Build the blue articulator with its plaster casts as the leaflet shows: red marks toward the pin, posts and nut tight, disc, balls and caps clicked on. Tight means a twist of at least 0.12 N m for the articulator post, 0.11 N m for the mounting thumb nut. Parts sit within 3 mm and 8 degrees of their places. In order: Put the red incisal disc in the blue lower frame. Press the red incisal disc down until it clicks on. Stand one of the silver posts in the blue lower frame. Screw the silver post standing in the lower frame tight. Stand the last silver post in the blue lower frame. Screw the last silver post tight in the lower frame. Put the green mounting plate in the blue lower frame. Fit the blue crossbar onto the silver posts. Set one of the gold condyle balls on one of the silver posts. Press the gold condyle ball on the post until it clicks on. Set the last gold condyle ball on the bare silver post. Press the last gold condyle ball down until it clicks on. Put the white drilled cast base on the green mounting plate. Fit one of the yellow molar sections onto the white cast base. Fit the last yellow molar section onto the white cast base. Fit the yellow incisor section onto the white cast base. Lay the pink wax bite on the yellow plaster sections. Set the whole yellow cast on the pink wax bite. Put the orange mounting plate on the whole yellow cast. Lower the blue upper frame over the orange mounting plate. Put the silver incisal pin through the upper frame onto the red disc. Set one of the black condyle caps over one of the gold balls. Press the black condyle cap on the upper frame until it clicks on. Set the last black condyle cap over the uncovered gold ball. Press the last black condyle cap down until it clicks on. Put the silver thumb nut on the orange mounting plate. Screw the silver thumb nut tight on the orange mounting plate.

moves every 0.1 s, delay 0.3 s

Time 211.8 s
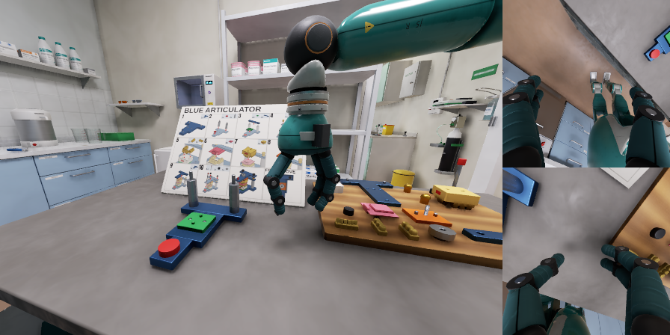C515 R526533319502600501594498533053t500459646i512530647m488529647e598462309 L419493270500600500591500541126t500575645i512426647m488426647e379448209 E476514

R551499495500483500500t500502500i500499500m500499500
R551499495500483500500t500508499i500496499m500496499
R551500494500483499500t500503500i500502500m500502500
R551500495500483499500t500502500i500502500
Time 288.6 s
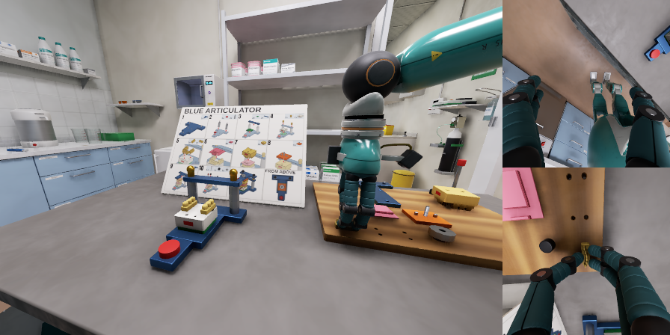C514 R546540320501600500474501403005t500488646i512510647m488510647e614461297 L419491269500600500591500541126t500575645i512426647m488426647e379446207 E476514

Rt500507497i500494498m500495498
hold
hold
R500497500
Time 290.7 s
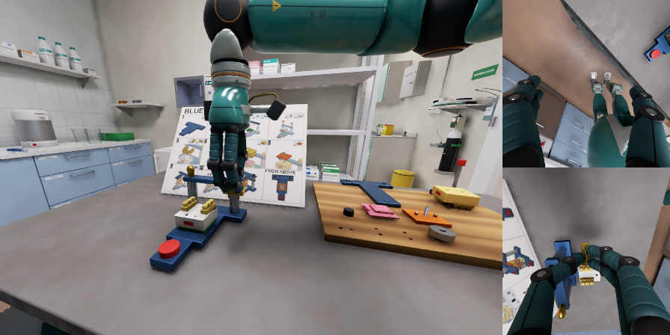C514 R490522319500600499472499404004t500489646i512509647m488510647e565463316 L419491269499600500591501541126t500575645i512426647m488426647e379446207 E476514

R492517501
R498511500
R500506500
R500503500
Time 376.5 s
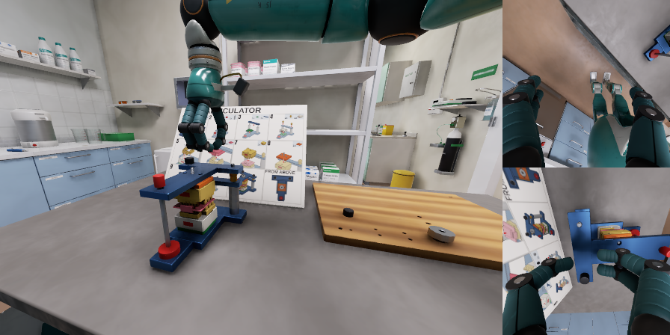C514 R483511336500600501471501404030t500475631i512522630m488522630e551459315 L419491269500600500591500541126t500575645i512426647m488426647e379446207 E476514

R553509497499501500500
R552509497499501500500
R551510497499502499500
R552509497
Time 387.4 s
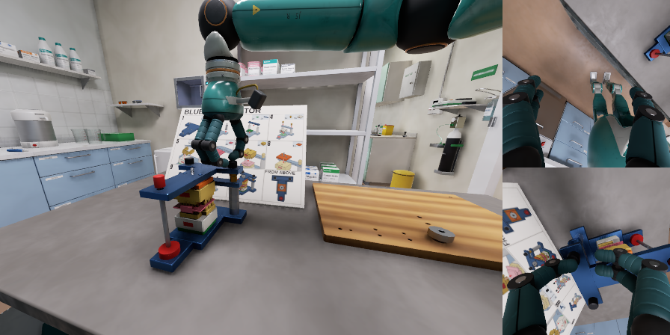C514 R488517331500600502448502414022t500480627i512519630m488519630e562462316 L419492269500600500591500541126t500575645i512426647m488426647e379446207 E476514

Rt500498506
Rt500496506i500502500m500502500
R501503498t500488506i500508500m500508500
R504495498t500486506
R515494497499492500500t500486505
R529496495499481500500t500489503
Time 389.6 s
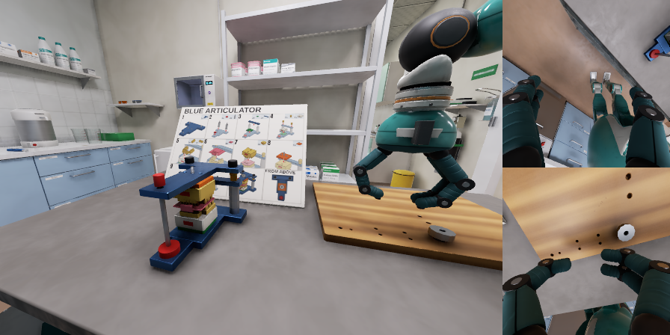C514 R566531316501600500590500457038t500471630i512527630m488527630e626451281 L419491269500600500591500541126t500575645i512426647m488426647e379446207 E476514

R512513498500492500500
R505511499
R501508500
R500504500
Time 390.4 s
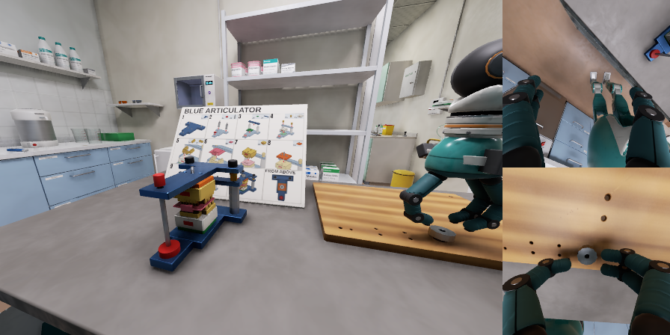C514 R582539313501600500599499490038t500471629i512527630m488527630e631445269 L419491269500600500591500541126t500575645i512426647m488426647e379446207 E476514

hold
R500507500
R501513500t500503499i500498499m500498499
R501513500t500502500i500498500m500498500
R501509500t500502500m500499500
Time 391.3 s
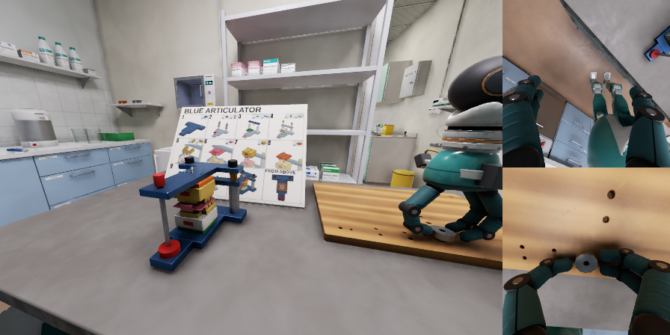C514 R582544313501600500600499491035t500473629i512525630m488526630e630447271 L419491269500600500591500541126t500575645i512426647m488426647e379446207 E476514

hold
hold
Rt500508500i500492500m500491499
Rt500512500i500488500m500488499
Rt500511500i500488500m500488500
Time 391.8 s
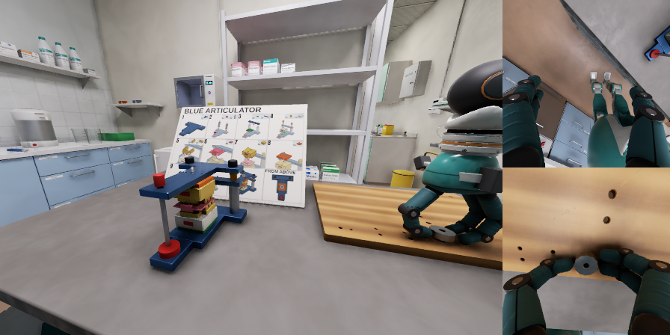C514 R582545313501600500600499491035t500474629i512526630m488525631e630447272 L419491269500600500591500541126t500575645i512426647m488426647e379446207 E476514

Rt500497500i500501500m500501500
Rt500499497i500500498m500499498
Rt500502496i500498497m500497497
Rt500505497i500496498m500496498
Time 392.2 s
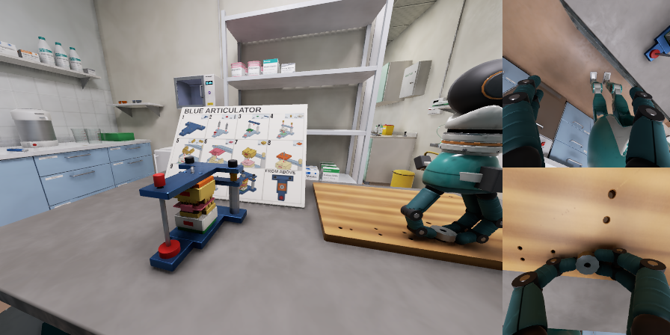C514 R582545313501600500600499491021t500480631i512518632m488518632e630447271 L419491269500600500591500541126t500575645i512426647m488426647e379446207 E476514

hold
Rt500506498i500495499m500494498
hold
hold
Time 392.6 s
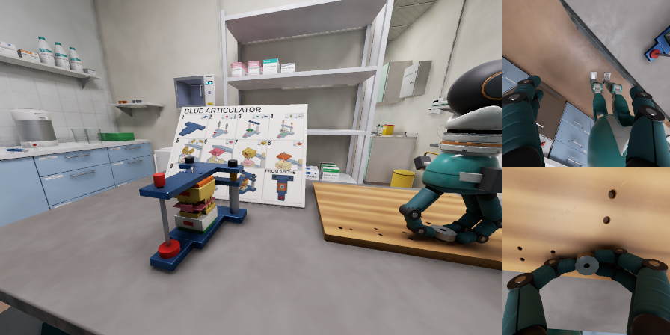C514 R582545313501600500600499491022t500479628i512518630m488518630e630447271 L419491269500600500591500541126t500575645i512426647m488426647e379446207 E476514

Ri500495498
hold
R500498500
R500495500
R497489500
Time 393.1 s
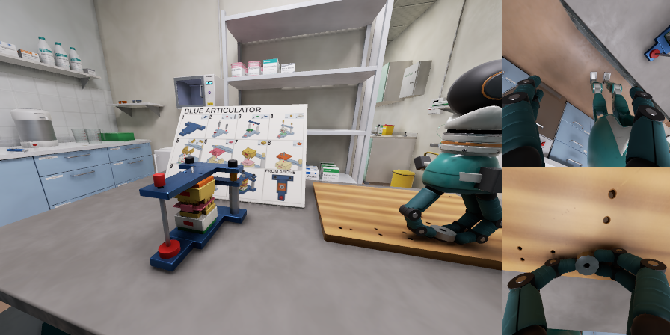C514 R582545313501600500600499491021t500480628i512518630m488518630e630447271 L419491269500600500591500541126t500575645i512426647m488426647e379446207 E476514

R493481501
R486479502500494500500
R478484502500484500500
R470488502500476500500
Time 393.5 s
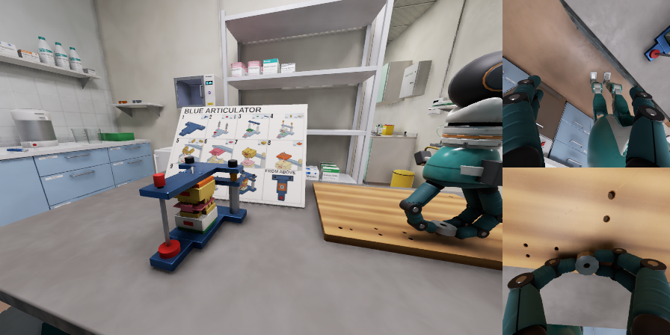C514 R581542313501600500600500491021t500480628i512518630m488518630e630446271 L419491269500600500591500541126t500575645i512426647m488426647e379446207 E476514

R463489504500473500500
R458489505500472500500
R457489504500472500500e481516533
R457489504500472500500e478513533
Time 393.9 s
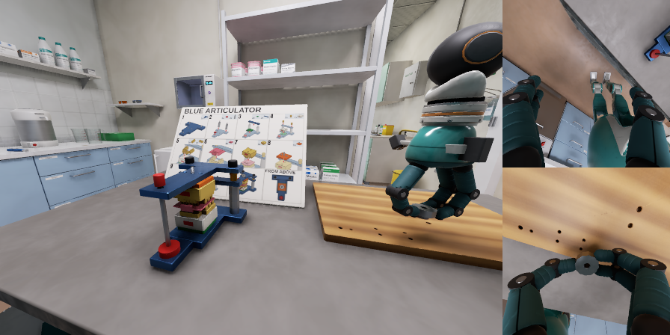C514 R570534314501600500598499518021t500480628i512518630m488518630e629448274 L419491269500600500591500541126t500575645i512426647m488426647e379446207 E476514

R457488504500472501500e474512532
R457489504499472501500e472512531
R457488505500472500500e469510530
R457489504500472500500
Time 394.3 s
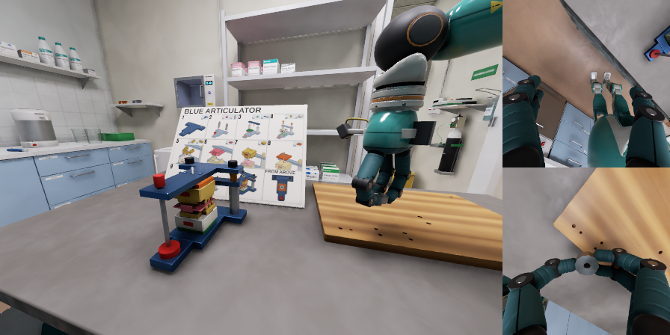C514 R551530316501600500582499558021t500480628i512518630m488518630e621455289 L419492269499600500591500541126t500575645i512426647m488426647e379446207 E476514

R457490504500472500500
R458489504500472501500
R458489505501472501500
R457489505501472500500
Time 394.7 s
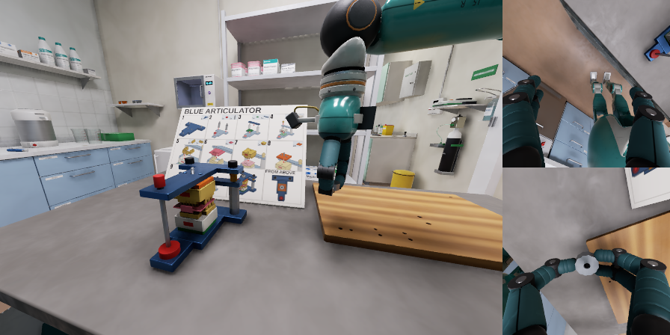C514 R531525317500600500550500587021t500480628i512518630m488518630e607460302 L419492269499600500591500541126t500575645i512426647m488426647e379446207 E476514

R457488504501473500500
R457488504500473500500
R457489504500472500500e457497510
R457489504501472501500e457495507
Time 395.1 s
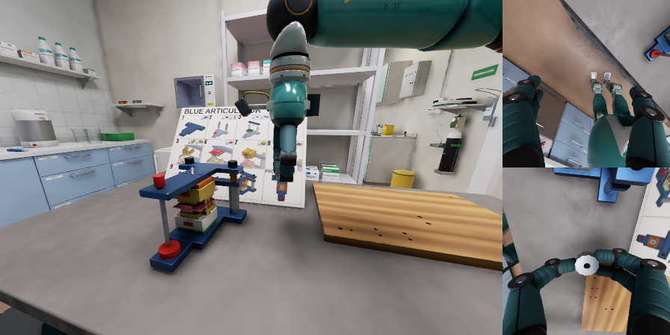C514 R512520319501600500509500600021t500480628i512518630m488518630e589463311 L419492269499600500591501541126t500575645i512426647m488426647e379446207 E476514

R457488505501472501500t500505499
R457488505501472500500
R458489504501472500500
R465494503500476500500
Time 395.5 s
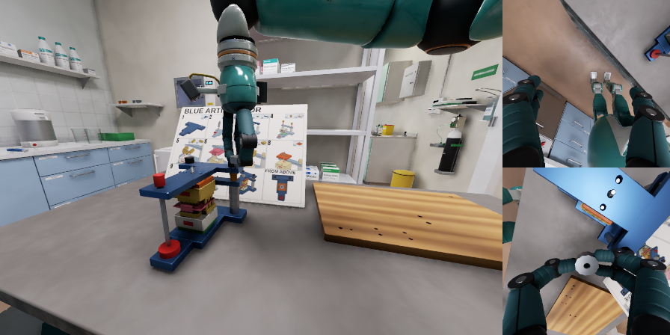C514 R493514321500600500466500594021t500480628i512518630m488518630e570462316 L419491269499600500591501541126t500575645i512426647m488426647e379446207 E476514

R476501502500484501500
R488506501501492501500
R496508501
R499508501
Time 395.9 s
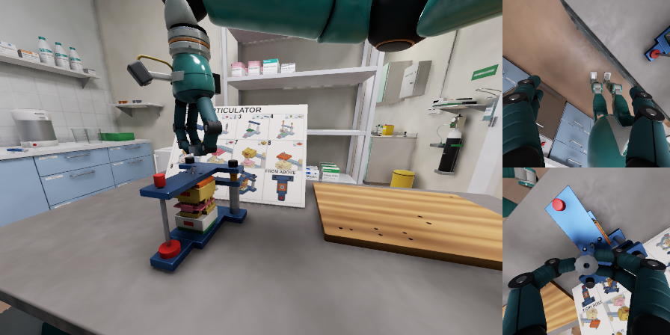C514 R476511322501600500434500575021t500479629i512518630m488517630e551461316 L419491269499600500591500541126t500575645i512426647m488426647e379446207 E476514

R499505500500500500500
hold
hold
hold
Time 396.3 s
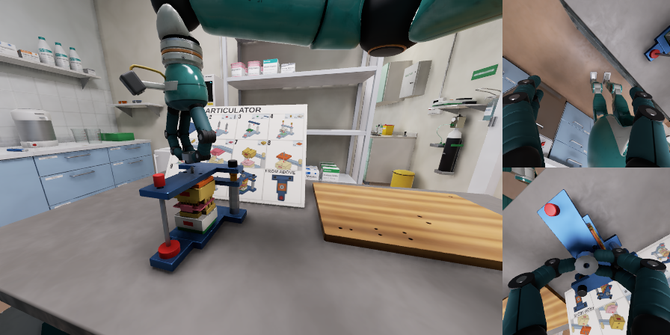C514 R474514323500600501430499572021t500479629i512518630m488517630e548463315 L419491269500600500591500541126t500575645i512426647m488426647e379446207 E476514

hold
hold
R500501500
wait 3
R500501500
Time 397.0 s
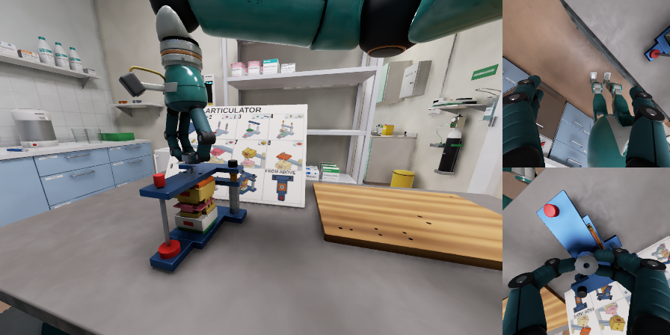C514 R474514323500600501430500572021t500479629i512518630m488517630e548463315 L419491269500600500591500541126t500575645i512426647m488426647e379446207 E476514

R501503500499500500500
R501505500
R500506500
R500506500
R500505500
R500505500
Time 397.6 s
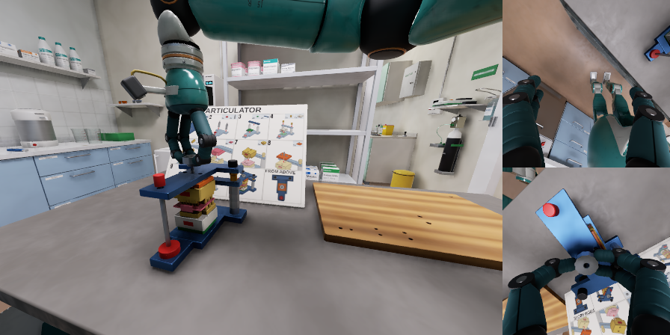C514 R474515323500600500430500572021t500479629i512518630m488517630e548464316 L419491269500600500591500541126t500575645i512426647m488426647e379446207 E476514

hold
R500502500
hold
hold
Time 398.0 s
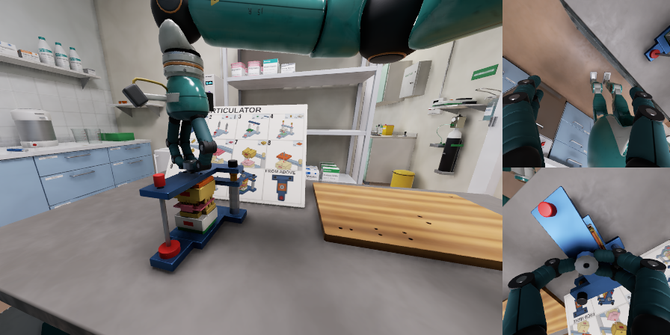C514 R474518323500600500430500572021t500479629i512518630m488517630e549465316 L419491269500600500591500541126t500575645i512426647m488426647e379446207 E476514

R500501500500522500500
R500501500500545500500
R500501500500553500500
R500501500500554499500
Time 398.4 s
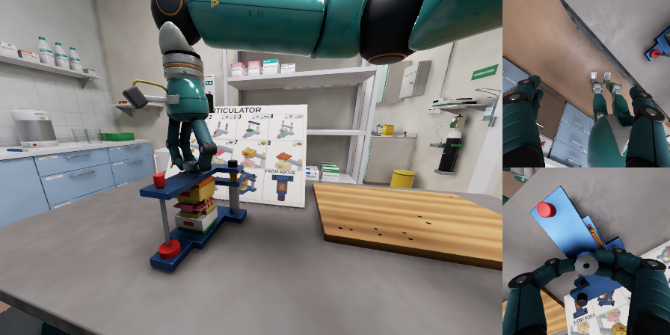C514 R474518323500600500434500575021t500479629i512518630m488517630e549465316 L419491269500600500591500541126t500575645i512426647m488426647e379446207 E476514

R500501501500553499500
R500501501500553500500
R500501500500554500500
R501501500500554500500
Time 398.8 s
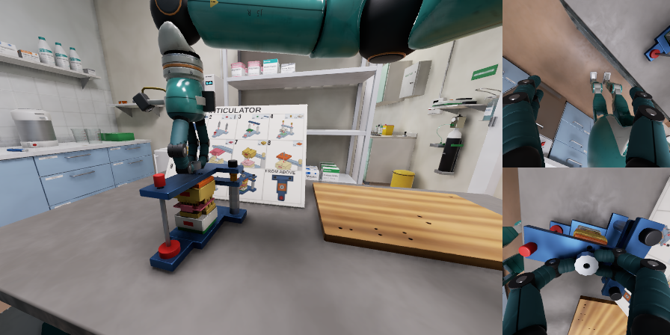C514 R474518323501600500507500600021t500479629i512518630m488517630e548465316 L419491269500600500591500541126t500575645i512426647m488426647e379446207 E476514

R501501500500553500500
R501501500500553500500
R501501500500554499500
R501501500500553499500
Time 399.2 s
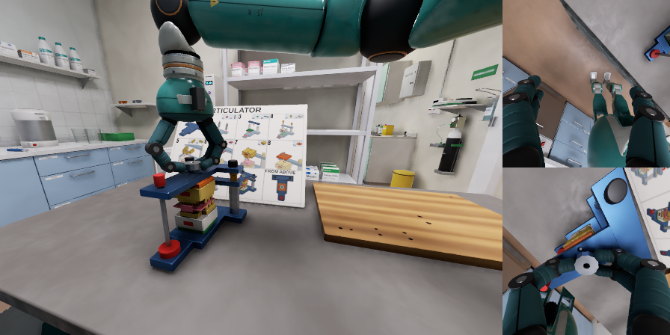C514 R474518323500600500577500564021t500479629i512518630m488517630e548465316 L419491269500600500591500541126t500575645i512426647m488426647e379446207 E476514

R500501500500553500500
R500501500500553500500e500495499
R500501500500553500500
R500501500500553500500
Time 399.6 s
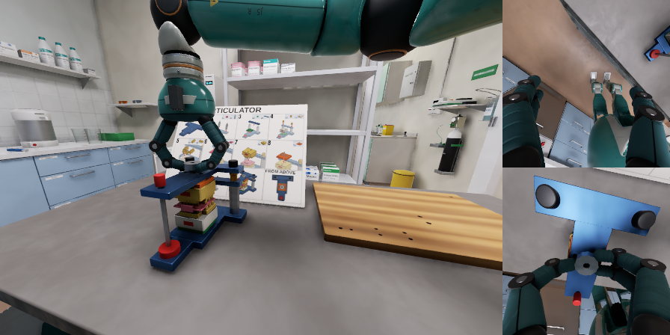C514 R474518323501600500599499488021t500479629i512518630m488517630e548464316 L419491269500600500591500541126t500575645i512426647m488426647e379446207 E476514

R501501500500553500500
R501500500500553499500
R500501500500553499500
R500501500500553500500
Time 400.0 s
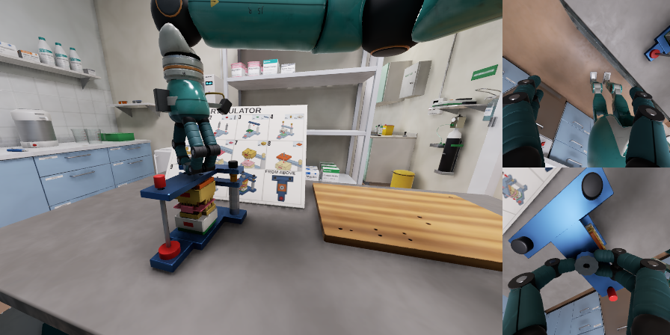C514 R474519323500600500560500420021t500479629i512518630m488517630e549463315 L419492269500600500591500541126t500575645i512426647m488426647e379446207 E476514

R500500500500553500500
R500500500500553500500
R500501500500553500500
R500501500500553500500
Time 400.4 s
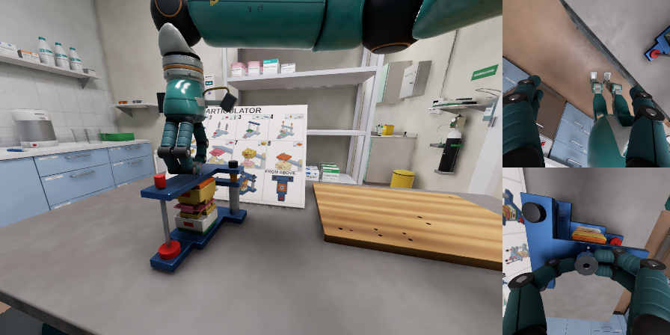C514 R474519323501600501483501401021t500479629i512518630m488517630e549462315 L419492269500600500591500541126t500575645i512426647m488426647e379446207 E476514

R500500500500553500500
R500500500500549500500
R500501500500530500500
R500501500500510500500
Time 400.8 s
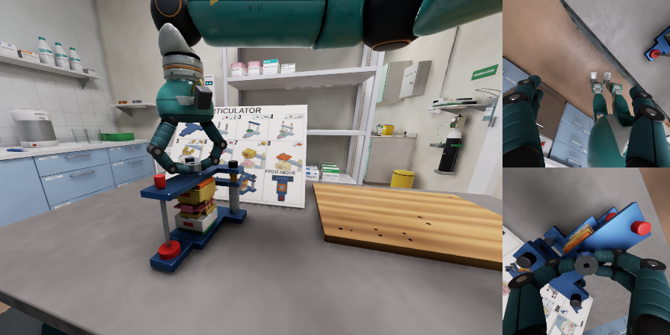C514 R474519323501600500417501445021t500479629i512518630m488517630e548461315 L419492269500600500591500541126t500575645i512426647m488426647e379446207 E476514

hold
R499500500500500500500
hold
Rt500504498i500497499m500496499
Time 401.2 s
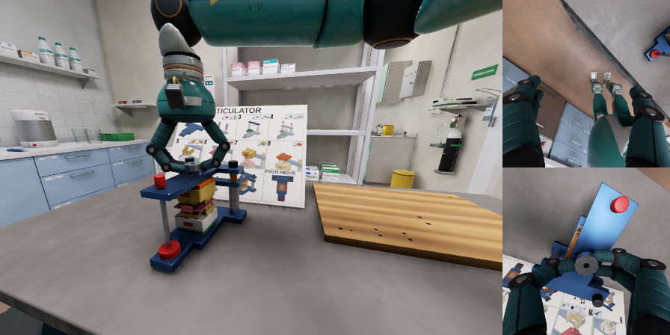C514 R474519323501600500402501479021t500479629i512518630m488517630e549461315 L419492269500600500591500541126t500575645i512426647m488426647e379446207 E476514

R500500501500499500500t500502500i500499500m500499500
R499500501500498500500t500499500i500501500m500501500
R499500501500498500500t500498500i500502500m500502500
R499500500500495500500t500497500i500503500m500503500
R500500500500479500500t500496500i500504500m500504500
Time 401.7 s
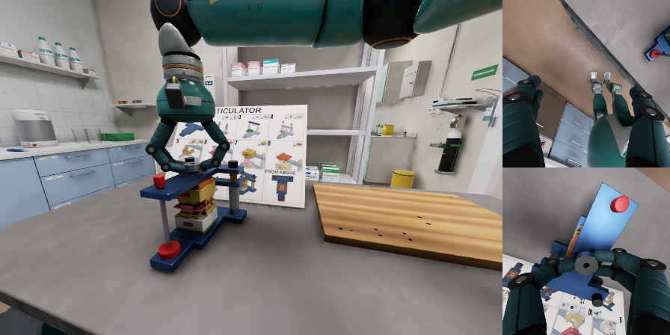C514 R474519323501600500402501478022t500479630i512518630m488518631e548461315 L419492269500600500591500541126t500575645i512426647m488426647e379446207 E476514

R500500500500461500500t500495501i500505500m500506500
R500500500500453501500t500497500i500504500
R500501500500450501500t500499500
R500501500500449500500
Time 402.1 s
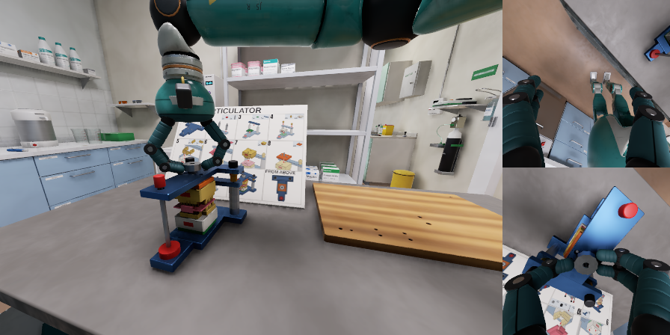C514 R474518323501600500410501456029t500475630i512522631m488521631e548461315 L419492269500600500591500541126t500575645i512426647m488426647e379446207 E476514

R500500500500449500500i500501500
R500500500500449500500
R500500500500449500500
R500500500500449500500
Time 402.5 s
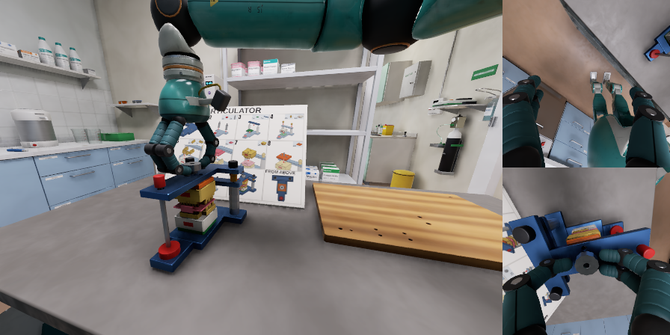C514 R474519323500600500466500406035t500473630i512525631m488525631e548462315 L419492269500600500591500541126t500575645i512426647m488426647e379446207 E476514

R500500500500449500500
R500500500500449500500
R500500500500450500500
R500501500500450500500
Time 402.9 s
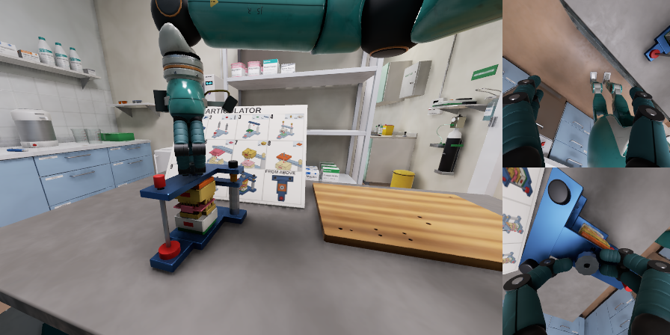C514 R474519323500600500542500409035t500473630i512525631m488525631e548463315 L419492269500600500591500541126t500575645i512426647m488426647e379446207 E476514

R500501500500449500500
R500500500500449500500
R500500500500449500500
R500500500500449500500
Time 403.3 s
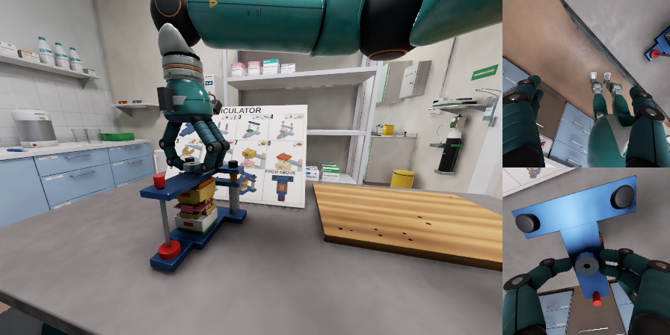C514 R474519323501600500594499465035t500473630i512525631m488525631e548464315 L419492269500600500591500541126t500575645i512426647m488426647e379446207 E476514

R500500500500449500500e501498500
R500500500500449501500
R500500500500449500500
R500500500500449500500
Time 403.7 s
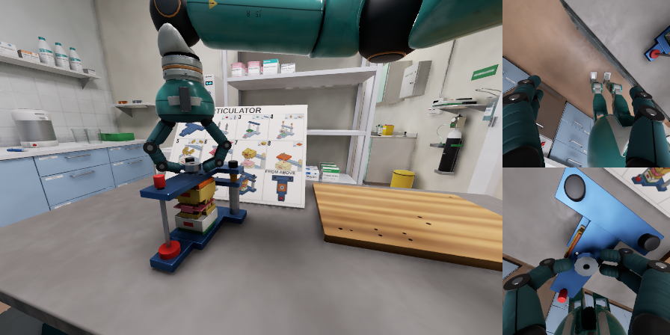C514 R474519323501600500591499541035t500473630i512525631m488525631e548465315 L419492269500600500591500541126t500575645i512426647m488426647e379446207 E476514

R500500500500449500500
R500500500500449500500
R500500500500449500500
R500500500500449500500
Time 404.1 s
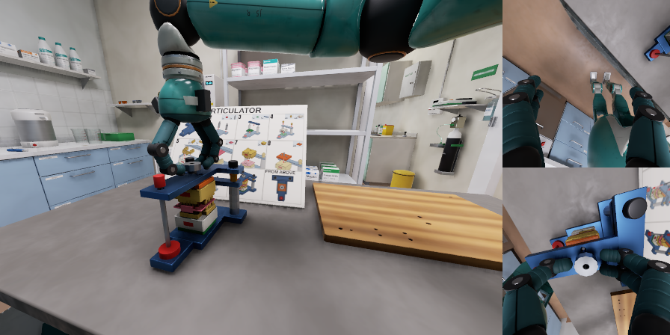C514 R474519323501600501536499593035t500473630i512525631m488525631e548465315 L419492269500600500591500541126t500575645i512426647m488426647e379446207 E476514

R500500500500450500500
R500500500500450500500
R500500500499449500500
R500500500499449500500
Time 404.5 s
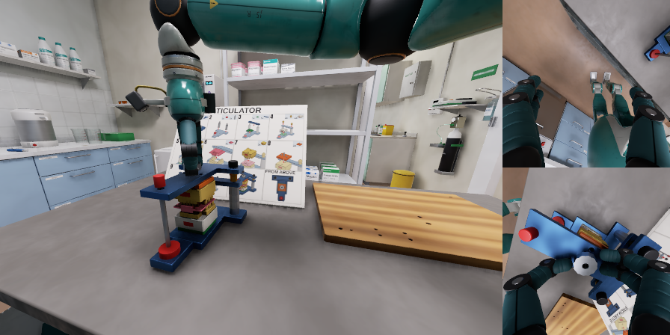C514 R474519323501600501460500592035t500473630i512525631m488525631e548466315 L419492269500600500591500541126t500575645i512426647m488426647e379446207 E476514

R500500500500453500500
R500500500500471500500
R500500500500490500500
R500500500500498500500
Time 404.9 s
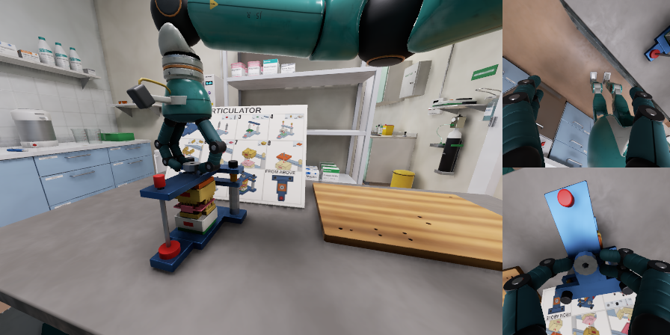C514 R474519323501600500408501538035t500473630i512525631m488525631e548466315 L419492269500600500591500541126t500575645i512426647m488426647e379446207 E476514

hold
hold
R500500500500501500500t500505500i500496500m500496500
R500500500500502500500t500512500i500488500m500488500
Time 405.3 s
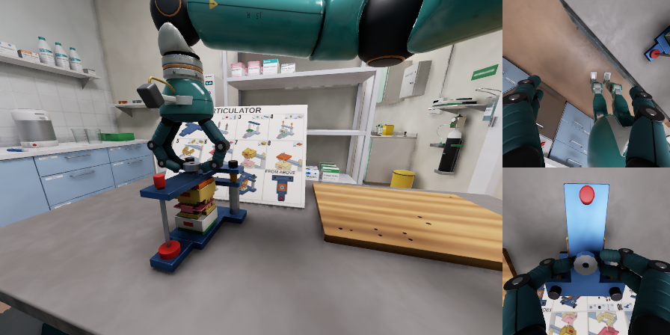C514 R474519323501600500402501521035t500473630i512525631m488525631e548466315 L419492269500600500591500541126t500575645i512426647m488426647e379446207 E476514

R500500500500504500500t500503498i500498499m500498499
R500500500500509500500t500503497i500498498m500498498
R500500501500527500500t500505496i500497497m500498497
R500500501500545500500t500506497m500496498
R500500500500552500500t500507497i500494498m500494498
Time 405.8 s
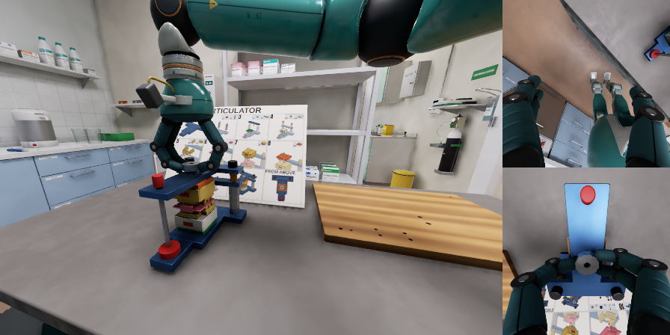C514 R474518323501600500403501524023t500479630i512520631m488519631e548466315 L419492269500600500591500541126t500575645i512426647m488426647e379446207 E476514

R499500500500554500500t500507497i500493498
R499500500500555500500t500508497m500495499
R500500501500555500500
R500500501500554499500e500495500
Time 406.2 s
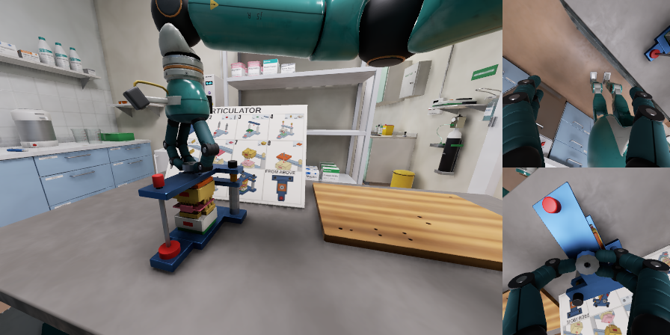C514 R474519323500600500432500573021t500480628i512519629m488518629e548466315 L419492269500600500591500541126t500575645i512426647m488426647e379446207 E476514

R500500501500554499500
R500500501500555500500
R500500501500555500500
R500500501500555500500
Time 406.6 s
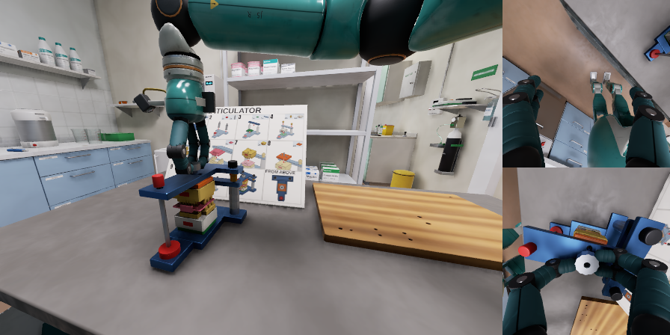C514 R474519323501600500509500600021t500480628i512519630m488518629e548465316 L419492269500600500591500541126t500575645i512426647m488426647e379446207 E476514

R500500501500554499500
R501500501500554499500
R500500501500555500500
R501500501500555500500
